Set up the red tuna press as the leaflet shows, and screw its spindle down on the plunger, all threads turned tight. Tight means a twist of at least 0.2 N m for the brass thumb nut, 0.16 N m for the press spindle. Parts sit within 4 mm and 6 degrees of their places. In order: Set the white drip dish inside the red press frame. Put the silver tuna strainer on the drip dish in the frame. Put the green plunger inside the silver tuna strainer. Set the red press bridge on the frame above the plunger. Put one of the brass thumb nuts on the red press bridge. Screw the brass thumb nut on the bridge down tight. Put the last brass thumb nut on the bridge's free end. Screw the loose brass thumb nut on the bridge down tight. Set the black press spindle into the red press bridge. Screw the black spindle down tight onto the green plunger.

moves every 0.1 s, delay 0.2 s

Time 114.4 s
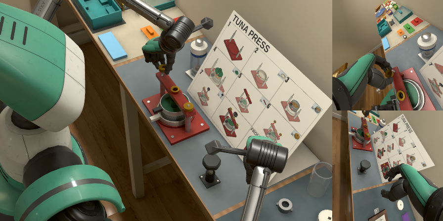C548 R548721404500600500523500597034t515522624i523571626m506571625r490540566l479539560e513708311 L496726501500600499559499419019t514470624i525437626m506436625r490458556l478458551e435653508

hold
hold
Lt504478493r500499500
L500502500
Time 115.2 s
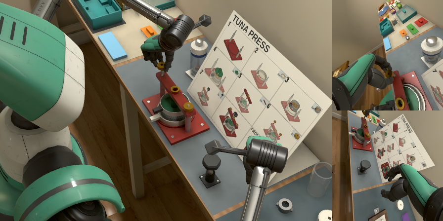C548 R548721403500600500523500597034t515522624i523571626m506571625r490540566l479539560e513708311 L496728503500600500561501420019t515471624i525437625m506437625r490457556l478458551e436654508

L501505500t502479493i497512496
L500505500
L500505500
L500506500t503477492i498513495m500510496
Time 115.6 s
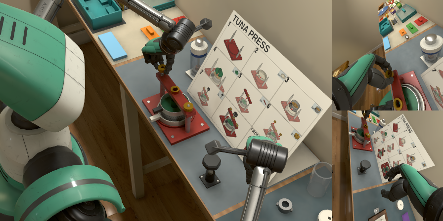C548 R548721404500600500523500597034t515522624i523571626m506571625r490540566l479539560e513708311 L497730503500600501561501420019t515471624i524437626m506437625r490457556l478458551e437655508

L500506500
L500505500
L500505500t503476491i497513495m499511495
L501505500t503475491
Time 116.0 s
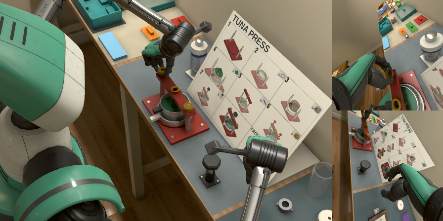C548 R548721404500600500523500597034t515522624i523571626m506571625r490540566l479539560e513708311 L496733503500600500561501420019t515471624i525437625m507437625r490457556l478458551e438656509

hold
L500499500t504472489i497516495m500513495
hold
hold
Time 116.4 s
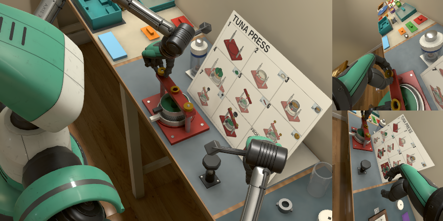C548 R548721403500600500523500597034t515522624i523571626m506571625r490540566l479539560e513708311 L496733503500600501561501420019t514471624i524437625m506437624r490457556l478458551e438656509

hold
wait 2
L501501500500510500500t504474491i497515495m499512495
L501501500500522500500t504476491
L500500500499538500500t504477492i498514495m500511496
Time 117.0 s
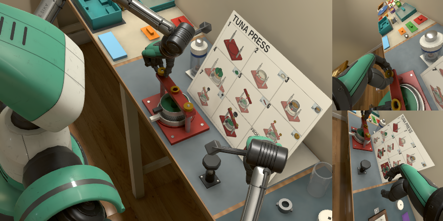C548 R548721403500600500523500597034t515522624i523571626m506571625r490540566l479539560e513708311 L497733503500600501559501420019t515471624i524437626m506436625r490457556l478458551e437656509

L500501499499551500500e464508520
L500501499500557500500t502478492m500510496e455523528
L501501499500558499500i498513495e447537531
L501501499500559499500t502478493
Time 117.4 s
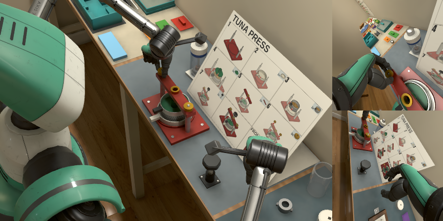C548 R548721403500600500523500597034t515522624i523571626m506571625r490540566l479539560e513708311 L496733503499600500503500400019t515471624i524437626m506436625r490457556l478458551e423660517

L500500499500559499500t503477492e441543517
L500500499500557500500t504474490i497514495m500512495
L500500499500555499500t505473490
L500500499500552499500i498515495
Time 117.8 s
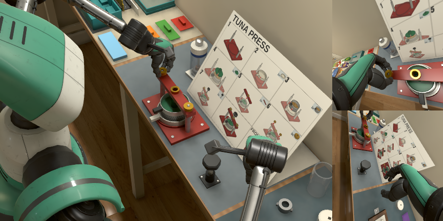C548 R548720404500600500523500597034t515522624i523571626m506571625r490540566l479539560e513708311 L496733503499600500427499432019t514471624i524438625m505437625r490457556l478458551e400676525

L500500500500549499500t505472490m500513495
L501500500500547499500
L501499500501547499500
L501500500501547499500t503474491i497513496m500510496
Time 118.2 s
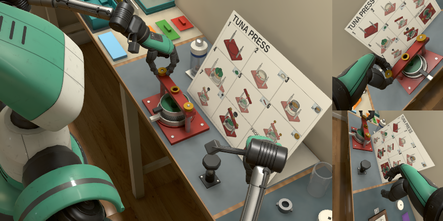C548 R548721404500600500523500597034t515522624i523571626m506571625r490540566l479539560e513708311 L496733503499600499400499500019t515471624i525438625m506437625r490457556l478458551e390684525

L501500500500549500500t502476491i497512495m500509496
L501500500500551500500t501478493i497511496m500507497e532498505
L501500500501554500500t501479493
L501500500501557500500t501478493
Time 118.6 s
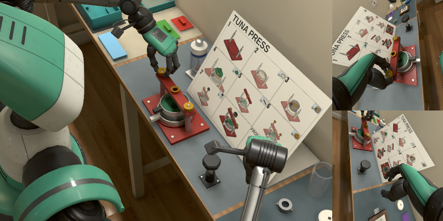C548 R548720403500600500523500597034t515522624i523571626m506571625r490540566l479539560e513708311 L496733503499600500424500565019t516472624i524438625m506438625r490457556l478458551e399683526

L501500500500559500500t501476492i498513495m500508496
L501500500500559501500t500475491i498514495m500509496e555494492
L501500500501559501500
L501500499502559500500t500474490i497516494m500510495e549491485
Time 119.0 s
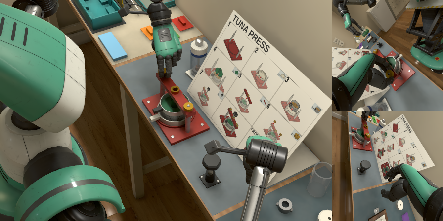C548 R548720404500600500523500597034t515522624i523571626m506571625r490540566l479539560e513708311 L496733503501600499497501600019t517471624i524437625m506438625r490457556l478458551e420682525

L501500500502559500500
L501500500502559501500t499473490e536491483
L501500500502559501500m500512495e529485483
L501500500502558501500t500472489i497518494e522476483
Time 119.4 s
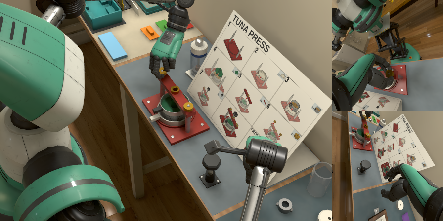C548 R548721404500600500523500597034t515522624i523571626m506571625r490540566l479539560e513708311 L496733503501600499573500568019t517471624i524436625m506437624r490457556l478458551e437679519

L501500500502542501500e512480487
L501500500502519501500
Lt500473490i498517494
hold
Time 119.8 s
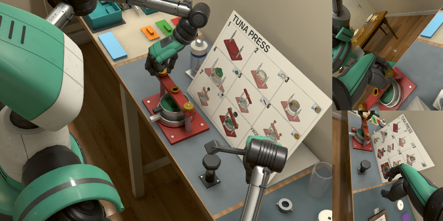C548 R548721403500600500523500597034t515522624i523571626m506571625r490540566l479539560e513708311 L496733503500600499600500506019t516470624i523436626m507437625r490457556l478458551e442672514

L500500500500500500500t500474491
hold
hold
hold
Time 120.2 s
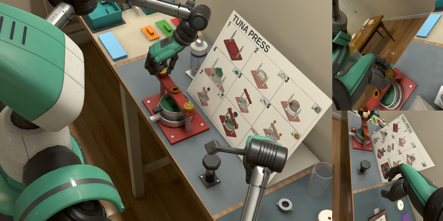C548 R548720404500600500523500597034t515522624i523571626m506571625r490540566l479539560e513708311 L496733503500600498600500505019t514470624i525437625m507436625r490457556l478458551e442672514

Lt503474490
Lt501486496i498508498m499507498
L501500499502499500500t500499500i500500501m500501500
L501500499502498500500t500501500i500499500m500499500
L501500500502496500500t500502500i500499500m500499500
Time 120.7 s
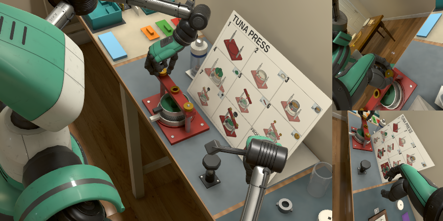C548 R548721404500600500523500597034t515522624i523571626m506571625r490540566l479539560e513708311 L496733503500600498600500505020t514471624i525437626m506436625r490457556l478458551e442672514

L500500500501483500500t500502500i500499499m500499500
L500500500501462500500t500503500i500499499m500498499e492505507
Re500500500 L499500501500447500500t500505500i499495499m500495499r500502503l500500502e484504510
L499499502500442500500t501504500m500496500r500503504l500501503
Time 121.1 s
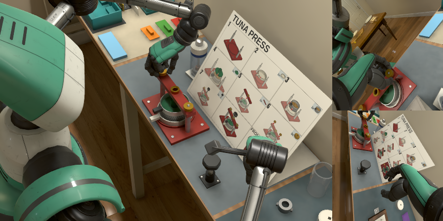C548 R548721403500600500523500597034t515522624i523571626m506571625r490540566l479539560e513708311 L497733502500600499597500524025t514473624i526433626m507433625r490457556l478458551e441674515

Re500501500 L499499501500442500500t501502500i498497500r500503504l501502506e467503516
L499499500499442500500i499500500r500501505
L498499500499442500500r500500504l500500503e452501514
L498499500499441500500r500499503l500500502e447506513
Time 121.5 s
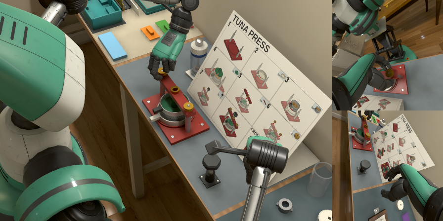C548 R548721404500600500523500597034t515522624i523571626m506571625r490540566l479539560e513708311 L497733503500600501547500588033t515477624i524429625m507429625r490460561l479460556e428675522

L499499500500441500500r500500502l500500502
L499499501500442499500r500500502
L499499500500444499500
L499499499500446499500l500501501
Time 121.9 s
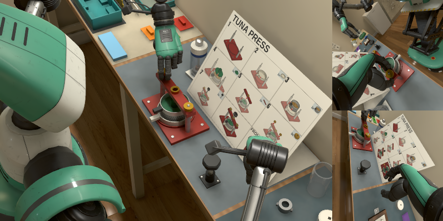C548 R548721404500600500523500597034t515522624i523571626m506571625r490540566l479539560e513708311 L497733503499600500463499593033t515477624i524429625m507429625r490460565l479460559e406678526

L499499498500449499500
L500500498500453499500
L500500499500455500500
L500500499499454500500
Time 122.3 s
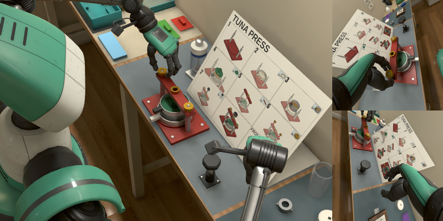C548 R548721403500600500523500597034t515522624i523571626m506571625r490540566l479539560e513708311 L496733503499600500408499540033t515477624i524429625m507429625r490460566l478461560e392683525

L500500500499453500500e506500502
L500499500500450500500
L500500500500446500500
L500500500500443501500
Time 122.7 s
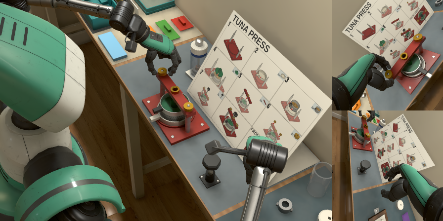C548 R548720403500600500523500597034t515522624i523571626m506571625r490540566l479539560e513708311 L496733503500600499404499473033t515477624i524429625m507429625r490460566l478461560e394682525

L500500500500442501500
L500501500501441501500e562477491
L500500500501441501500
L500500500500441502500e556485483
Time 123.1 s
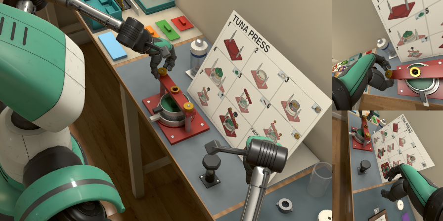C548 R548721403500600500523500597034t515522624i523571626m506571625r490540566l479539560e513708311 L497733503501600499455499411033t515477624i524429625m507429625r490460566l478461560e415673524

L499501499499441502500e549478477
L499500499500441502500e541474474
L499498500500441502500e535480475
L500498499499448501500e525486480
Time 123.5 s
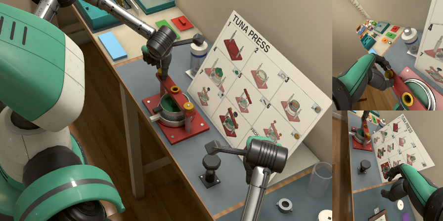C548 R548721404500600500523500597034t515522624i523571626m506571625r490540566l479539560e513708311 L497734503501600500539499408033t515477624i524429625m507429625r490460566l478461560e435665516

L500499499500470500500
L500500500500490500500
hold
L499499500
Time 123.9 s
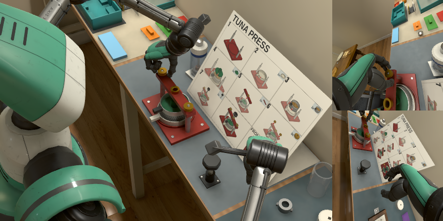C548 R548721403500600500523500597034t515522624i523571626m506571625r490540566l479539560e513708311 L497733503500600500584500445033t515477624i524429625m507429625r490460566l478461560e441662510

Lt500496500i500503500m500504500
L500500500500501500500t500495500i500504500m500505500
L500500500i500504500m500505500
Lt500496500i500504500m500505500
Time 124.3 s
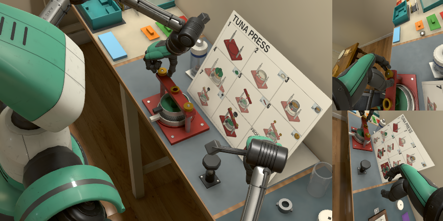C548 R548721403500600500523500597034t515522624i523571626m506571625r490540566l479539560e513708311 L496733503500600500584500446029t515475624i524431625m507431625r490460566l478461560e441662511

L500499500500501500500t500499500i500499500m500501500
L500500500500503500500t501489497i499504499m499505498r500500498l501499498
L500500500500511500500t502480494i499508498m499509496r500500497
L500500500500531500500t502476492i499511497m499512495r500500497l501500497e488493503
